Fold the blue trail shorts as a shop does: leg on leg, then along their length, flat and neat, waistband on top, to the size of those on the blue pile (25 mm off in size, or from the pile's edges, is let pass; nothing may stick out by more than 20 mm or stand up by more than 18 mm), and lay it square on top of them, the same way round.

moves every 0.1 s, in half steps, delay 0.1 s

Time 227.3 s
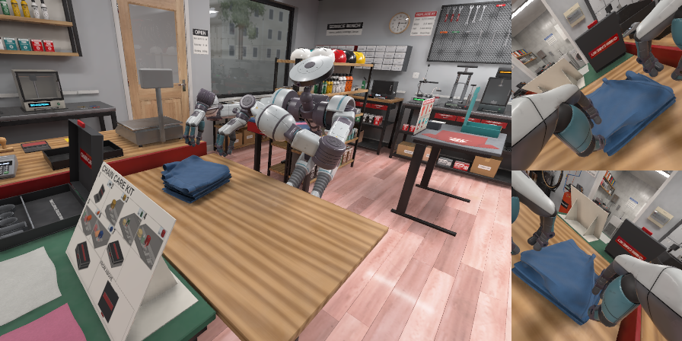C523 R427605578496600492456491410025t521535654i529580655m506580654e433590715 L470605549494600493567509574025t521465653i530420655m506419654e584588512

R495502485502498500500t500491500i500509500m500509500
R491502477502496500500t500490500i500510500m500510500 L500502500
R490502471502494500500t500490500i500510500m500510500 L500504498
R487500468502492500500 L500504498
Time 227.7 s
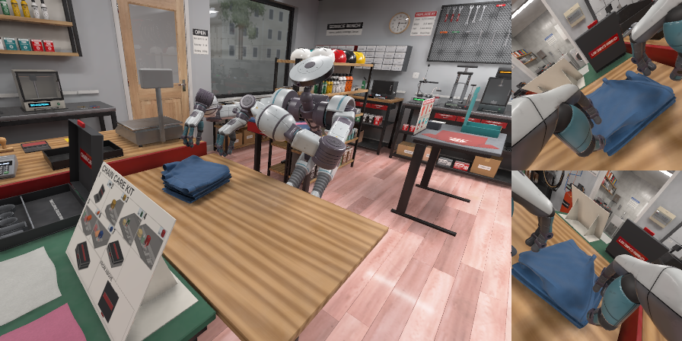C523 R426605575496600493458492410043t521527654i529590655m506590654e432591711 L470605549494600493567509574025t521465653i530420655m506419654e584588512

R486500462500492500500 L500506498502500498500
R485500458500492500500 L500508498
R485504458502492500500 L498508498
R485504458502490500500 L498510498e504500497
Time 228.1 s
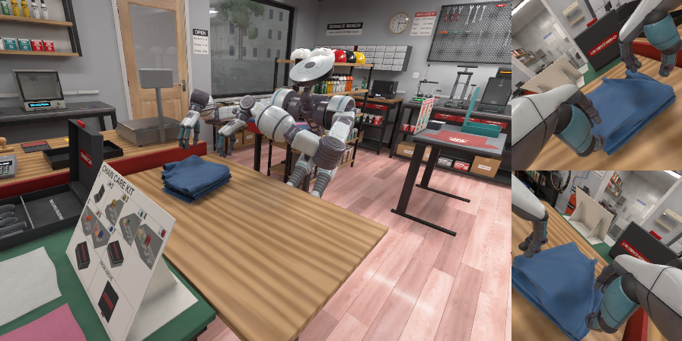C523 R423605567497600494463493407056t521520654i529596655m506596654e431594702 L470606548495600494567508574025t521465653i530420655m506419654e584589512

R483502459502490500500e495502458 L500512498
R486502460502492500500 L500512498
R488504462502492500500 L500512500502500500500
R486506464502490500500 L500514500
